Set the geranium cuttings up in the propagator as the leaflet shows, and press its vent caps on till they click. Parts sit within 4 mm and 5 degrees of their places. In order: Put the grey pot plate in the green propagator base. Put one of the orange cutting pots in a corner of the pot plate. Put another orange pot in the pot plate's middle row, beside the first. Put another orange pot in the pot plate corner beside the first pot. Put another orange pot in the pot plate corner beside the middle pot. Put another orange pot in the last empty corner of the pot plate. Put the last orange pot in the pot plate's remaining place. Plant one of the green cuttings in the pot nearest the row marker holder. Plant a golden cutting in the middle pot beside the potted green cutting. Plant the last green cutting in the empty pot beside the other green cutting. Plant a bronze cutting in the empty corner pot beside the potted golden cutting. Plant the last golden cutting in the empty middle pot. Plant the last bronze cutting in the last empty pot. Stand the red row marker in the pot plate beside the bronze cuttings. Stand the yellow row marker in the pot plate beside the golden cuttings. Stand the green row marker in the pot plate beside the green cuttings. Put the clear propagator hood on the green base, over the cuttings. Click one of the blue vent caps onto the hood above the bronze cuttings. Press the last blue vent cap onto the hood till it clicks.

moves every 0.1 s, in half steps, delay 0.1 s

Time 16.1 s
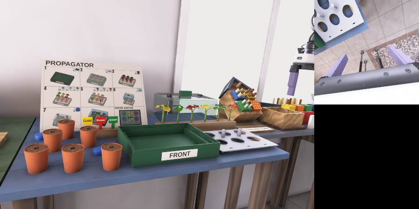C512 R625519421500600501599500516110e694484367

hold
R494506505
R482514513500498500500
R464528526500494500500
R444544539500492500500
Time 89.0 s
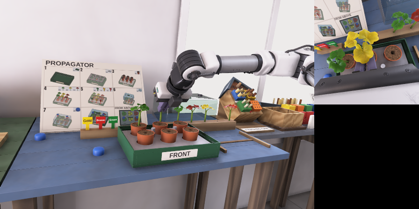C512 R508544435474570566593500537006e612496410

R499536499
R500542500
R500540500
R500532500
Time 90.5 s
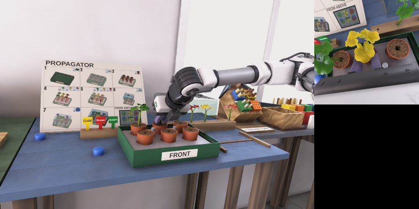C512 R508554435474570566593500537020e611501412

R511486474500500500506
R520474453e512486492
R528462438e516480488
R534442435e522470483
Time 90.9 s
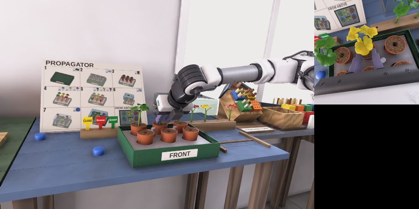C512 R511551429474570566593500537026e614498410

R535426453
R527420500
R514424549
R501434585
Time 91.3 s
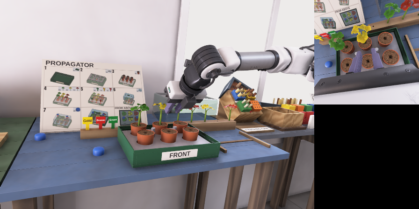C512 R516538422474570566593500537026e619492407

R494446596e509498495
R491452601e499504501
R490458603e491504505
R489472606e484506509
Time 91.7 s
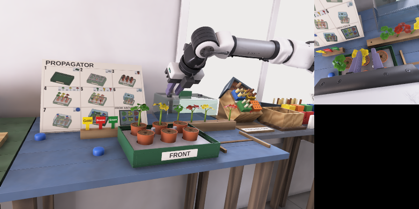C512 R516527440474571566593500537026e621491405

R490496603e482514513
R491536583e485530516
R494566556
R497568527
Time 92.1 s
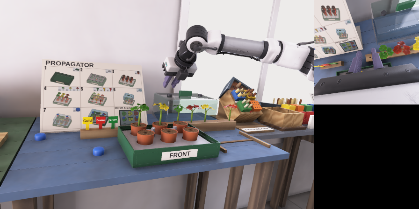C512 R514525459474571566593500537026e618494407

R498550510
R499526501
R499510499
hold
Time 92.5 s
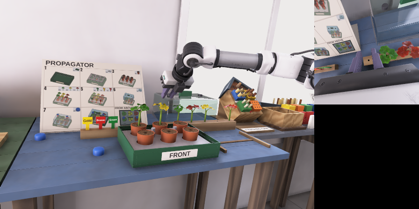C512 R513536463474570566593500537026e618499409

hold
hold
B496497500
B486490500
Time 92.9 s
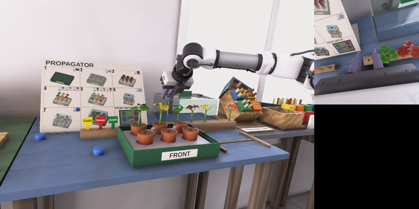C512 R513536463474570566593500537026e618499409

B472481500
B461474500
B456470500
B459472500
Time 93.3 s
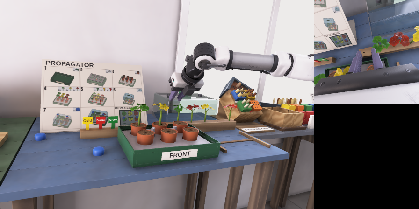C512 R523536453474570566593500537026e625499401

B468478500
B483488500
hold
hold
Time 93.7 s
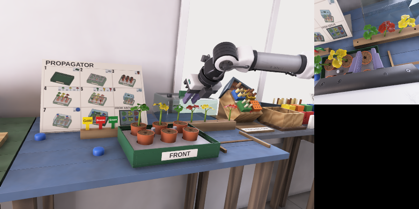C512 R533535443474570566593500537026e637499389

hold
hold
hold
hold
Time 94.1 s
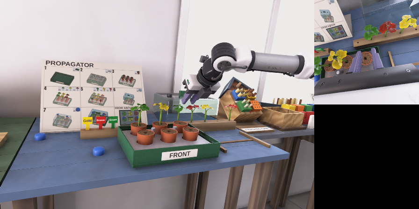C512 R532536443474570566593500537026e636499389

hold
hold
R504506510
R509516522
R510532539
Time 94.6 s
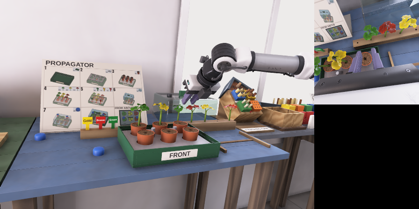C512 R532537445474570566593500537026e636499389

R507544550
R502544544500498500500
R497532530
R498516513
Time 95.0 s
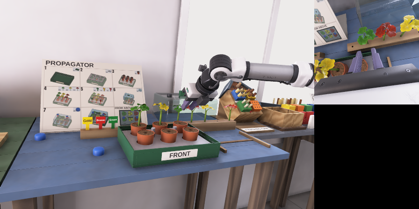C512 R533544453473571566593500537026e636504390

R498506504500500500500
hold
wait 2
R497512505
R495528512
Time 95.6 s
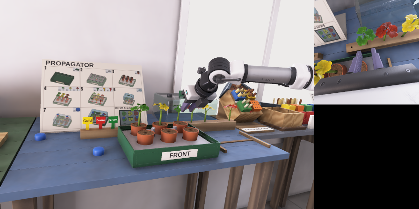C512 R533546454473571566593500537026e636505391

R490552528
R485566540
R480560547
R480540547500502500500
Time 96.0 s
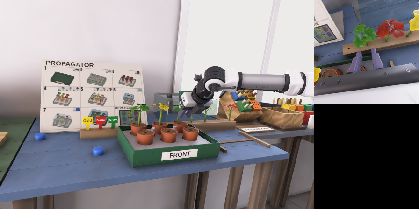C512 R531555459474571566593500537026e633510392

R484522539
R488516529500500500481
R495510518
R497504508e494512502
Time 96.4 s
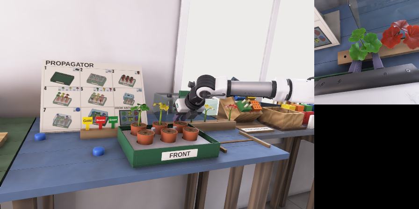C512 R528561467474571566593500537026e627514395

hold
hold
hold
R500500500500500500497
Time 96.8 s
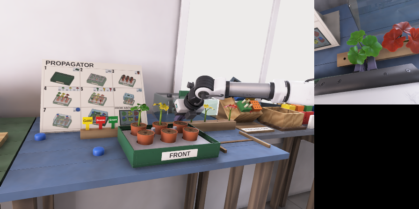C512 R528561468474571566593500537006e626515395

hold
hold
R500500500500500500507
hold
hold
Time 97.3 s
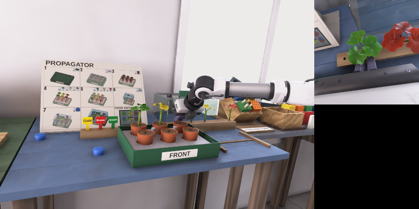C512 R528561468474571566593500537006e626515395

R500484500
R500466500
R501444501
R500432500
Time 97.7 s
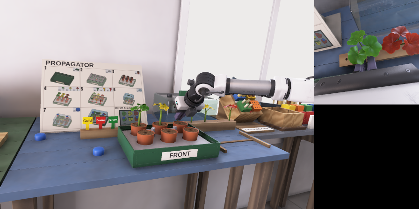C512 R528557468474571566593500537006e626514395

R498414494
R494398487
R486392472
R476398457
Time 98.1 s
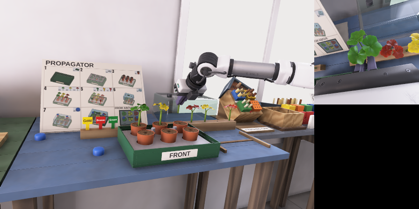C512 R527539467474571566593500537006e626504394

R464414436e481454493
R457432421
R452454409
R448470402
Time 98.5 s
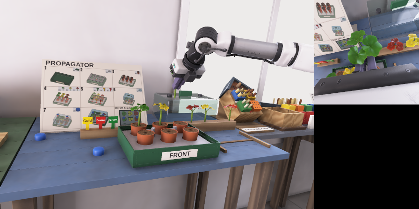C512 R519523453474571566593500537006e623494393

R445488396
R445498396
R445504396
R447510398e443488502
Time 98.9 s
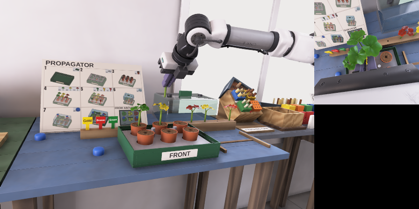C512 R507520430474571566593500537006e613487392

R448530402
R451552412
R464578433
R479590455
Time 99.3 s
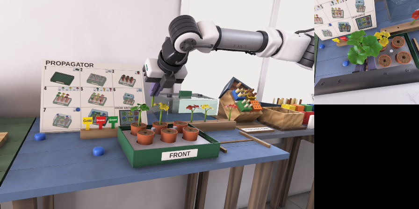C512 R498527414474571566593500537006e604487393

R489578478
R495554491
R499526499
R501510499
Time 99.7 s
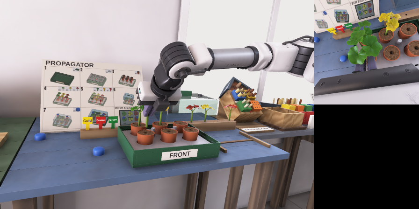C512 R496542410474571566593500537006e598492395

hold
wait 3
R499506501
R499512501
R499522501e496516504
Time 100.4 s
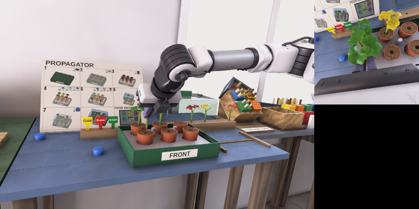C512 R496542410474571566593500537006e598493395

R499528499e497520505
R499538499
R500540500
R501538499
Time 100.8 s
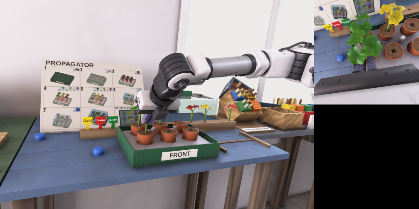C512 R496548410474571566593500537006e598496396

R501530499
hold
R500506500
hold
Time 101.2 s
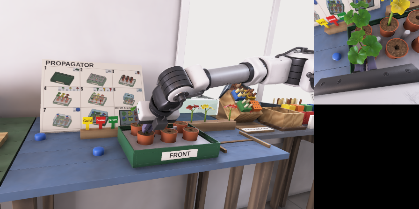C512 R496554410474571566593500537006e597499396

hold
R500500500500500500514
hold
hold
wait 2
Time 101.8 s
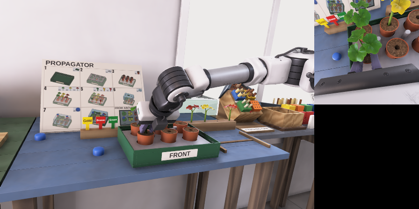C512 R496554410474571566593500537020e597499396

hold
R502496493
R508488479
R521478460500500500506
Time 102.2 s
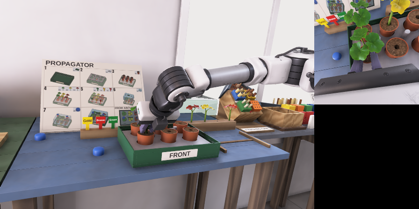C512 R496554409474571566593500537020e597499396

R535466443501500501500
R554466458504500502500
R571474499504500502500e573486494
R581490549504502502500e598500493
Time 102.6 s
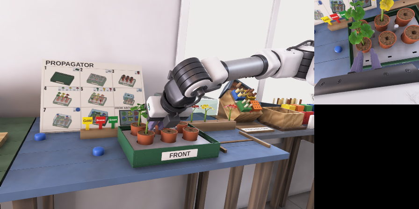C512 R506547401473569567593500537026e605493395

R576502580504500502500e605508489
R570510593504500502500e600514486
R565512597504500502500
R565512600504500502500
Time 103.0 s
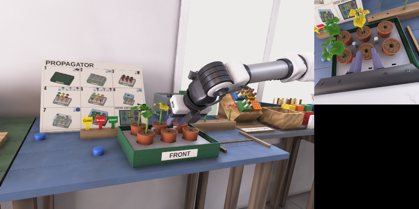C512 R519548415472567569593500537026e621495393

R565512600504500502500
R565512597504500502500
R565514597504500502500
R565512597504500502500
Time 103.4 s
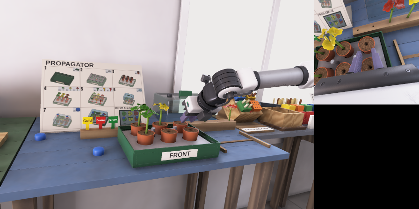C512 R534551438472565571593500537026e640499388

R565514597504502502500
R558514598e533522486
R548518599504500502500e519528494
R530522588
